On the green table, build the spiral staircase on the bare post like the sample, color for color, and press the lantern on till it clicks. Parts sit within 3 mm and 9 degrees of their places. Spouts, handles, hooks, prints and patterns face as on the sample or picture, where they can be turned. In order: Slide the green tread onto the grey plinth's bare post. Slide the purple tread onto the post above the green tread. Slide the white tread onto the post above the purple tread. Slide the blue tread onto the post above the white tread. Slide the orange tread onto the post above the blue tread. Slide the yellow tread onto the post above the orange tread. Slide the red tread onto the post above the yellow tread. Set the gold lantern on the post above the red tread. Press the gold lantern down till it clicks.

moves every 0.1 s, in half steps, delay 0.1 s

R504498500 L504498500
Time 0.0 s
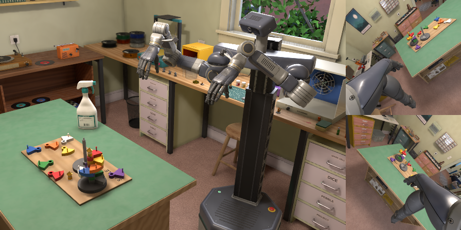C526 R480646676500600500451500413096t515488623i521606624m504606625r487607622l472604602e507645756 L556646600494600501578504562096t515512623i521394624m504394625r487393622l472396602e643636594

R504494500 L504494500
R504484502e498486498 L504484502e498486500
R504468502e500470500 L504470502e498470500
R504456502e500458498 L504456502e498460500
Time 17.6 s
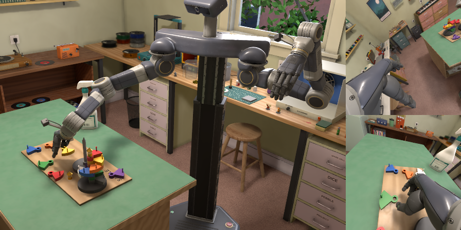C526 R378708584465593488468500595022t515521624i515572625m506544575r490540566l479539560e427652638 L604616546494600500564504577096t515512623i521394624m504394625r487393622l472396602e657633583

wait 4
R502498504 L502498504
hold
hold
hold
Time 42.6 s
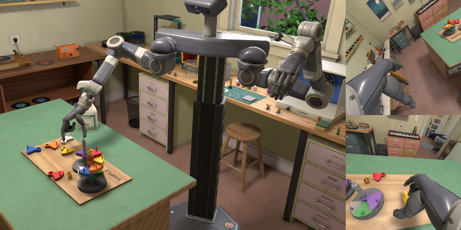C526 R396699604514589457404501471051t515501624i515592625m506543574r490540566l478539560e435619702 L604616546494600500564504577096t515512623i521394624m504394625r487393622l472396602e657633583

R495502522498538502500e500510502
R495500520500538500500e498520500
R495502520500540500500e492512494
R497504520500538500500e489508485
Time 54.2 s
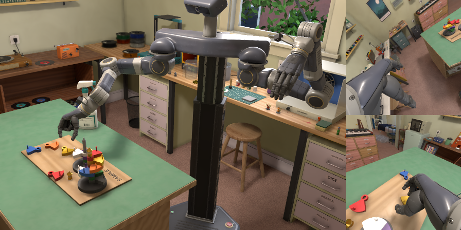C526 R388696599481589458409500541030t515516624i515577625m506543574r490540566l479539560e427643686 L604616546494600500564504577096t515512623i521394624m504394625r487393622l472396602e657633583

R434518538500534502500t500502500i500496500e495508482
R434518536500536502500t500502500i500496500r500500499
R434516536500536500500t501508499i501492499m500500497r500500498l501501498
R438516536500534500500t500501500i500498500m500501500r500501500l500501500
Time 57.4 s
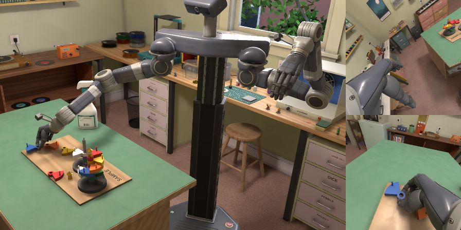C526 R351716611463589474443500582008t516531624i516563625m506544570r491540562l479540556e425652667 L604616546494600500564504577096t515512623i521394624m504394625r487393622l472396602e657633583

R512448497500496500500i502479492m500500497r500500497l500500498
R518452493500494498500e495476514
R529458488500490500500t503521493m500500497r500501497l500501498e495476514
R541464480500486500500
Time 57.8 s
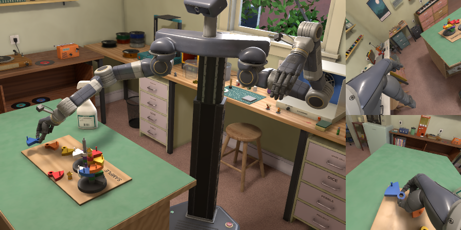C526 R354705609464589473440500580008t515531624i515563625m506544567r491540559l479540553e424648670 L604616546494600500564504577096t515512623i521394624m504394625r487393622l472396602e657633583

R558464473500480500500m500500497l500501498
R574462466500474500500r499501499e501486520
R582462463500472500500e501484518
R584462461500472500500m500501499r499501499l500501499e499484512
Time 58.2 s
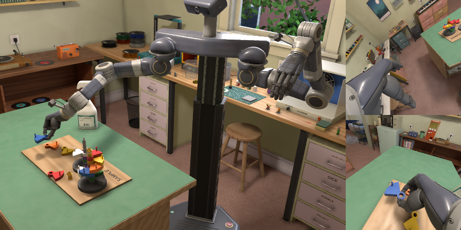C526 R368697602468589467427500569008t515531624i515563625m507544564r490541557l478541551e424645675 L604616546494600500564504577096t515512623i521394624m504394625r487393622l472396602e657633583

R584462461500470500500e500488508
R585462459500470500500e496484500
R583460459500470500500r500502500e494482496
R583460459500470498500e495486490
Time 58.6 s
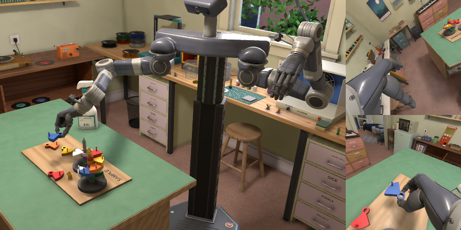C526 R387689593476589461414499551008t515531624i515563625m507545563r490541556l478542551e424641677 L604616546494600500564504577096t515512623i521394624m504394625r487393622l472396602e657633583

R585460459500470498500e493484486
R583462459498472500500e491482481
R574468464498474500500e493488478
R562474472500478500500e493488480
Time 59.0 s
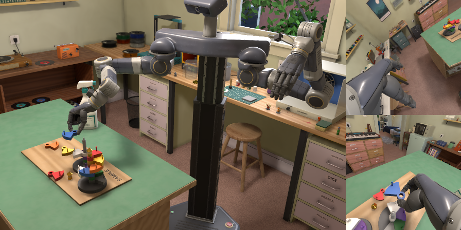C526 R406681583485589457405499531008t515531624i515563625m507545563r490543556l478542551e422638674 L604616546494600500564504577096t515512623i521394624m504394625r487393622l472396602e657633583

R541490480500486498500
R523504489500492498500
R508510496500496500500
R502510502
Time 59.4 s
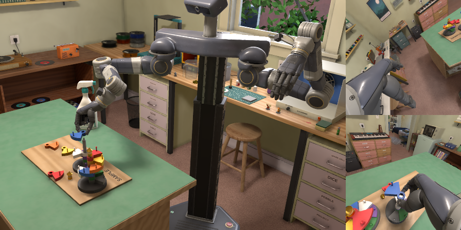C526 R414679579490589456402500521008t515531624i515563625m507545563r490543556l478542551e421637670 L604616546494600500564504577096t515512623i521394624m504394625r487393622l472396602e657633583

hold
hold
hold
R502510502498498500500
R504522502496498502500
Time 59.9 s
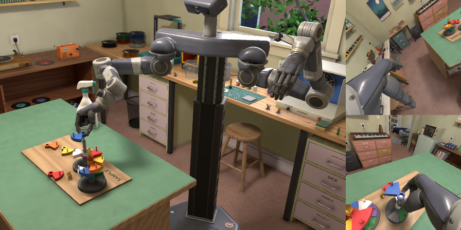C526 R414681579490589456402500521008t515531624i515563625m507545563r490543556l478542551e421638670 L604616546494600500564504577096t515512623i521394624m504394625r487393622l472396602e657633584

R502524502
R500520502
R500516502
R502510502
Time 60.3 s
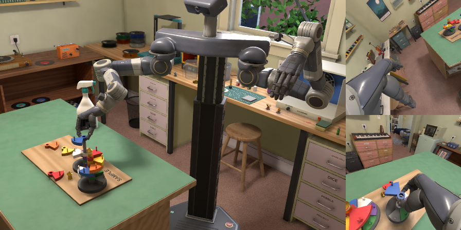C526 R414685579490588454402499520008t515531624i515563625m507545563r490543556l478542551e422641672 L604616546494600500564504577096t515512623i521394624m504394625r487393622l472396602e657633583

R502506502
R502502502500498500500e498492500
Re498492500
hold
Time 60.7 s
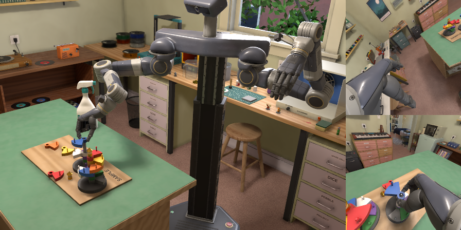C526 R414687579490588454402499520008t515531624i515563625m507545563r490543556l478542551e422641672 L604616546494600500564504577096t515512623i521394624m504394625r487393622l472396602e657633583

hold
R502506502t501521493
R502518502
R500536502
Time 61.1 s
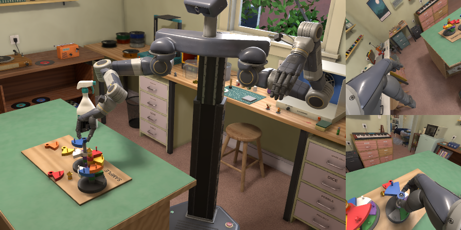C526 R414688579490588454402499519008t515531624i515563625m507545563r490543556l478542551e422641672 L604616546494600500564504577096t515512623i521394624m504394625r487393622l472396602e657633583

R500548502
R502546502e504518496
R502536502
R502522502
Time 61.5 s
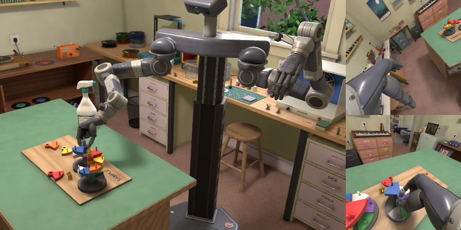C526 R414697579490588454402499519008t515531624i515563625m507545563r490543556l478542551e424646672 L604616546494600500564504577096t515512623i521394624m504394625r487393622l472396602e657633583

R502510502t501516495i503484494
R502504502t500505499i501494499
Rt500499500i500501500
R500500502t500498500i500502500
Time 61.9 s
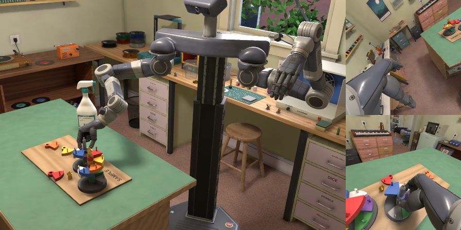C526 R414701579490588454402499519009t515531624i515564625m507545563r490543556l478542551e424648672 L604616546494600500564504577096t515512623i521394624m504394625r487393622l472396602e657633583

Rt500497500i500503500
Rt500496500i500503500
Rt500492500i500508500m500499505r500498503l500498503
Rm500498507r500499503l500499503
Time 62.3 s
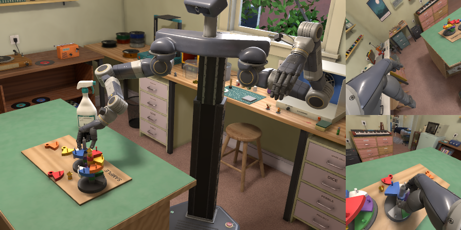C526 R414701579490588454402499519013t515527624i515567626m507545563r490543556l478542551e424648672 L604616546494600500564504577096t515512623i521394624m504394625r487393622l472396602e657633583

Ri500507500m500498508r500498507l501498506
Rt500499500i500501500m500500506r500500504l501499503
Rm500501504r500500504
Rm500501503r500500502l500500502
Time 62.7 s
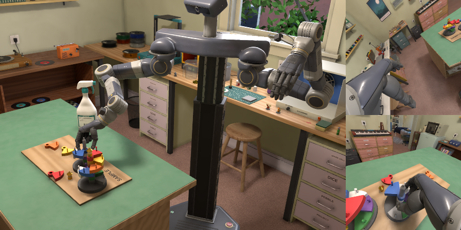C526 R414701579490588454402499519023t515521624i515574626m507543572r490541562l479540556e424648672 L604616546494600500564504577096t515512623i521394624m504394625r487393622l472396602e657633583

Rr500500502
Rr500500502
Rr500500501l500500502
R502498504r500499501
R502488508r500499501
R503476514l501499501
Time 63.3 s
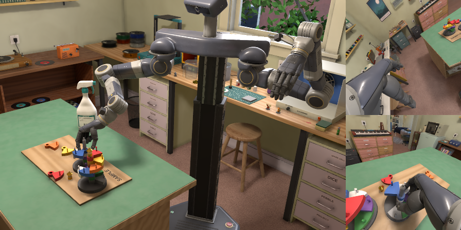C526 R414700579490588454402499519022t515521624i515573626m507544574r490541565l478540559e424648672 L604616546494600500564504577096t515512623i521394624m504394625r487393622l472396602e657633583

R505458522e497474520
R504446530
R500452532
R490466531
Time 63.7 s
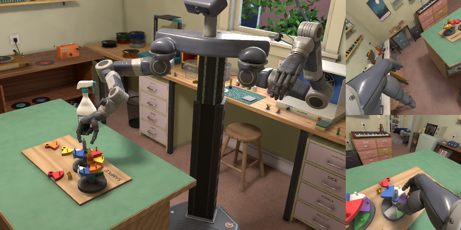C526 R415691584490588454402499519022t515521624i515573626m507544574r490540566l479539560e424643676 L604616546494600500564504577096t515512623i521394624m504394625r487393622l472396602e657633583

R474484533500498500500
R458502536498496500500t500495500i500504500e519486555
R437516544498496500500t500487500i500512500e526488564
R425524552498496500500t500481500i500519500e532492564
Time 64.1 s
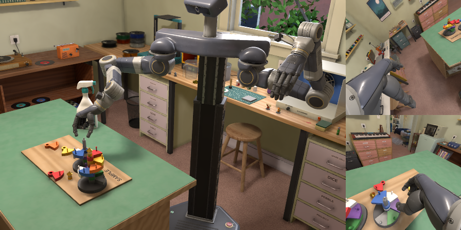C526 R408689592491588453402499518025t515519624i515575626m507544574r490540566l479539560e427640686 L604616546494600500564504577096t515512623i521394624m504394625r487393622l472396602e657633583

R421526553498496500500t500484500e533494558
R421528553498494500500e529494546
R421528553498494500500e524488537
R419528553498496500500e511466523
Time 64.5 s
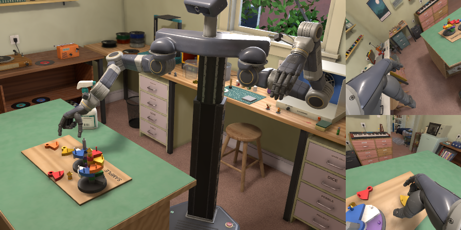C526 R390695603494587452401500514051t515502624i515592626m507544574r490540566l479539560e434638699 L604616546494600500564504577096t515512623i521394624m504394625r487393622l472396602e657633583

R419526551498496502500e500450508
R421524551498494502500e496458500
R427524548498494500500e496472498
R437524542e494484494
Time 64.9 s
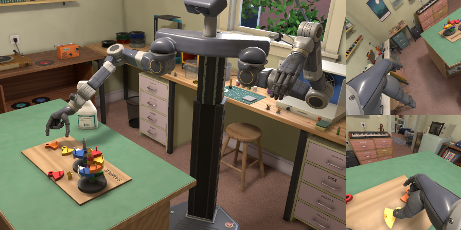C526 R372702614495587451400500510052t515501624i515593626m507544574r490540566l479539560e435629702 L604616546494600500564504577096t515512623i521394624m504394625r487393622l472396602e657633583

R456522529e491496487
R477522517500498502500
R492516508
R500510504
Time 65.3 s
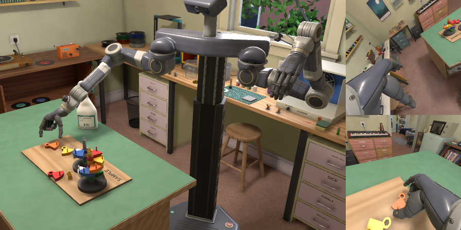C526 R363707620496587450400500508052t515501624i515593626m507544574r490540566l479539560e433628700 L603616546494600500564504577096t515512623i521394624m504394625r487393622l472396602e657633583

hold
hold
hold
hold
R500496502502498498500
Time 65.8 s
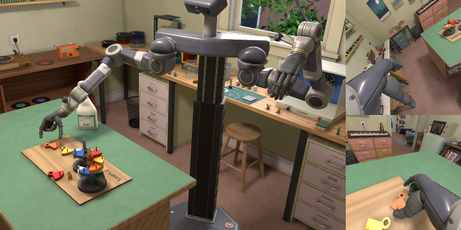C526 R363708620496587450400500508052t515501624i515593626m507544574r490540566l479539560e433629700 L604616546494600500564504577096t515512623i521394624m504394625r487393622l472396602e657633583

R500492506506494498500
R499486510512488499500
R501486512516486499500
R499492510516488501500
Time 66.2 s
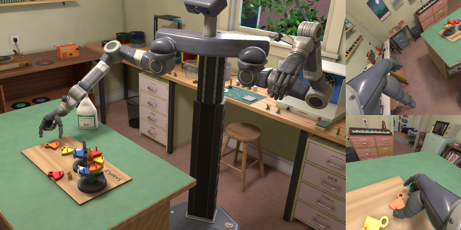C526 R363707621499589454400501503052t515501624i515593626m507544574r490540566l479539560e432622698 L604616546494600500564504577096t515512623i521394624m504394625r487393622l472396602e657633583

R500504506512490501500
R502508502
R502508500
hold
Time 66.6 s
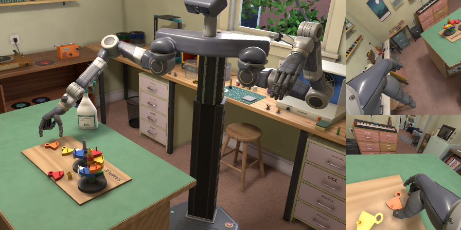C526 R363707622502593462400500496052t515501624i515593626m507544574r490540566l479539560e430616694 L604616546494600500564504577096t515512623i521394624m504394625r487393622l472396602e657633583

hold
hold
R502512500
R502528496
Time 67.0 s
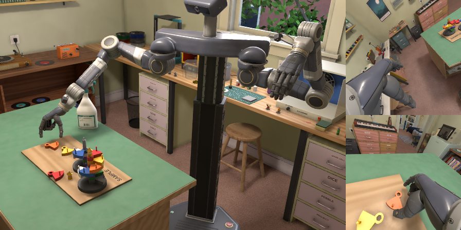C526 R363708622502593462400500496052t515501624i515593626m507544574r490540566l479539560e430617694 L604616546494600500564504577096t515512623i521394624m504394625r487393622l472396602e657633583

R500542492e491540489
R500548492t500504500i500497500e492544492
R502536494t500505500i500496500e496538494
R502518498t500505500
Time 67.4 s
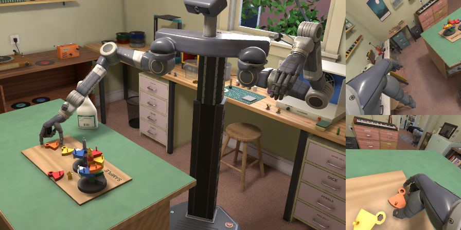C526 R363717620502593462400501496050t515502624i515591626m507544574r490540566l479539560e428625692 L604616546494600500564504577096t515512623i521394624m504394625r487393622l472396602e657633583

Rt500505500i499496500
R502500502t500505500i499496500
Ri500496500
Rt500504500i500496500
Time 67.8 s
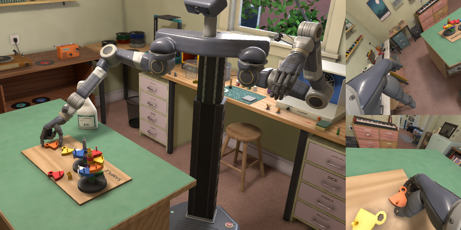C526 R363719620502593462400500496041t515509624i515586626m507544574r490540566l479539560e428628692 L604616546494600500564504577096t515512623i521394624m504394625r487393622l472396602e657633583

Rt500501500i500499500
Rt500505500i500495500m500500499r500500499l500500499
Rt501510500i501491500m500500497r500500497l500500497
Rt501512500i501489500l501500497
R502496500t501512499i501488499m500500497r500500497
R502488500m500500497r500500497l501501497
R502480500m500500497
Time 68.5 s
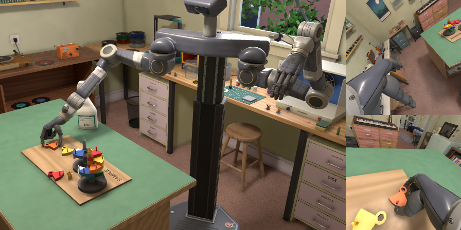C526 R363719620502593462400500496039t515510625i515585626m507544571r490540563l479539557e428628692 L604616546494600500564504577096t515512623i521394624m504394625r487393622l472396602e657633583

R506466498500504500500m500500497r500500497
R515454491500508500500m500500497r500500497l500500498
R529440480500516500500e506482508
R542428468500524500500m500500497r500501497l500500498e504476504
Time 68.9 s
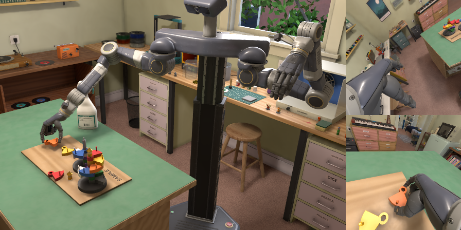C526 R365712619501593462400500499039t515510624i515584625m507544568r490540560l479540554e429624694 L603616546494600500564504577096t515512623i521394624m504394625r487393622l472396602e657633583

R548420463500528500500e498472494
R548418461500528500500m500500497l500501498e493464482
R549420459500528500500e488462469
R551422459500530500500m500501498r499501499e484462459
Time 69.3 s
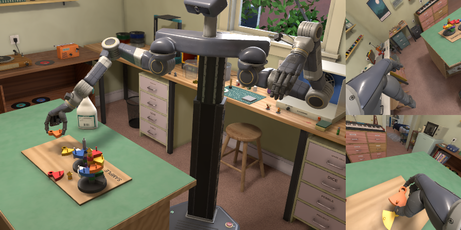C526 R374695611493593463402500519039t515510624i515584625m507544564r490541557l479540552e429618693 L604616546494600500564504577096t515512623i521394624m504394625r487393622l472396602e657633583

R552428459500530500500e483462449
R555440457500532498500r499501499l500501500e480468435
R555460453500532498500e477482422
R555478453500532500500e477492414
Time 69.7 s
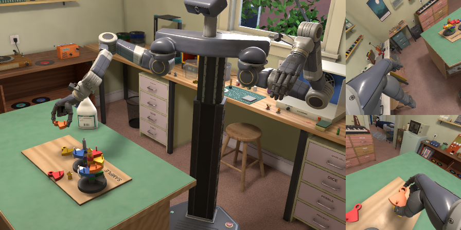C526 R385679602484592465409500542039t515510624i515584625m507545563r490542556l478541551e426610683 L604616546494600500564504577096t515512623i521394624m504394625r487393622l472396602e657633583

R555492453500534500500
R557498451500534498500
R559500451500534498500
R559500453500536500500e496516396
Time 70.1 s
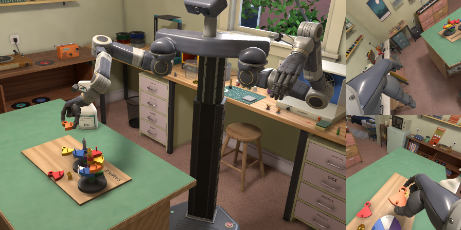C526 R397677591476592470423500563039t515510624i515584625m507545563r490542556l478542551e421611663 L604616546494600500564504577096t515512623i521394624m504394625r487393622l472396602e657633583

R559500453500536500500e504516396
R557500453500534500500e512516401
R553502457500532498500e519504409
R544502463500528498500
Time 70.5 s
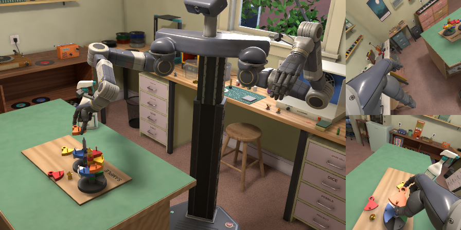C526 R409677580469592478442500582039t515510624i515584625m507545563r490542556l478542551e422614641 L604616546494600500564504577096t515512623i521394624m504394625r487393622l472396602e657633584

R528506474500518500500e513534447
R515514485500510500500e504552474
R504516496e501536490
R498510502e500520496
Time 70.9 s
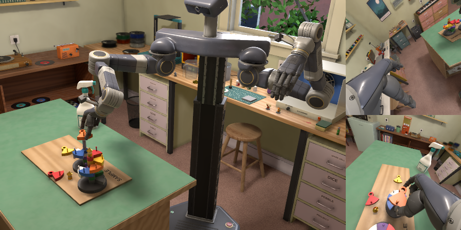C526 R416679574466593484456500590039t515510624i515584625m507545563r490542556l478542551e424620629 L604616546494600500564504577096t515512623i521394624m504394625r487393622l472396602e657633584

R498504504e500510498
hold
R502500502
hold
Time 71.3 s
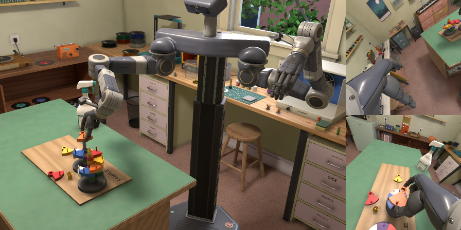C526 R416680574466593484456500590039t515510624i515584625m507545563r490542556l478542551e424623629 L604616546494600500564504577096t515512623i521394624m504394625r487393622l472396602e657633584

hold
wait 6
R504500502500498500500
R508504502500494500500
R508514504e500518498
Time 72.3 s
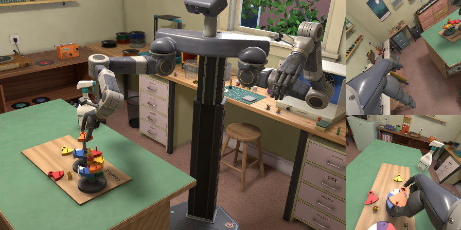C526 R416680574467593483455500589039t515510624i515584625m507545563r490542556l478542551e424623629 L604616546494600500564504577096t515512623i521394624m504394625r487393622l472396602e657633584

R506522504500498500500e498526500
R502522502e500524500
R500518502e500522500 Le498500498
R500512502e500518502
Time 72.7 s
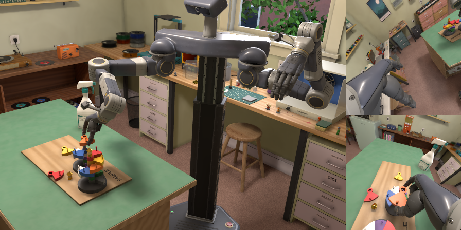C526 R418685574467593483453500588039t515510624i515584625m507545563r490542556l478542551e424627630 L604616546494600500564504577096t515512623i521394624m504394625r487393622l472396602e657633583

R502508502
hold
hold
hold
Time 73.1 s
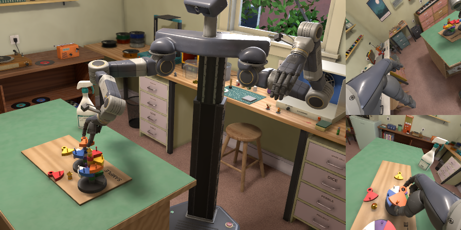C526 R417687574467593483453500588039t515510624i515585625m507545563r490542556l478542551e424629630 L604616546494600500564504577096t515512623i521394624m504394625r487393622l472396602e657633583

R502510502
R500524502e502526500
R500538502e504538498
R500542502e504538502
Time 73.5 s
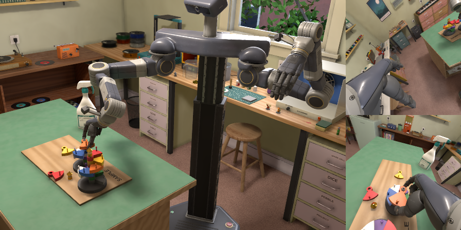C526 R418690574467593483453500588039t515510624i515585625m507545563r490542556l478542551e424632630 L604616546494600500564504577096t515512623i521394624m504394625r487393622l472396602e657633583

R502530502
R502514502t500508500i501491500r500501500
R500506502t500503500i500497500
R500502502t500499500i500501500r500499500
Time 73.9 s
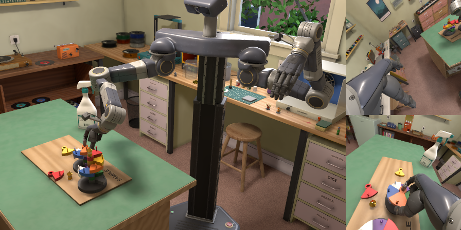C526 R418696574467593483453500588040t515510624i515585625m507545563r490542556l478542551e425638630 L604616546494600500564504577096t515512623i521394624m504394625r487393622l472396602e657633583

Rt500498500i500502500r500499500
Rt500497500i500503500
Rt500496500i500504500
Rt500493500i500506500m500499505r500499504l500499501
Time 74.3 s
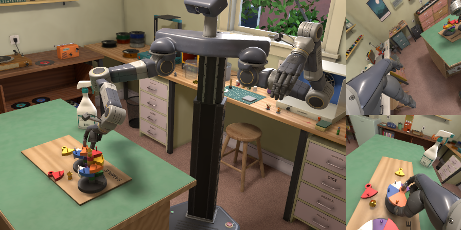C526 R418696574467593483453500588044t515508624i515588625m507545563r490542556l478542551e425638630 L604616546494600500564504577096t515512623i521394624m504394625r487393622l472396602e657633583

Ri500504500m500499506l501498505
Rm500500506r500499507l500499504
R502496504m500500506r500500505l500499503
R506488506498496502500m500500506r500500504l500500502
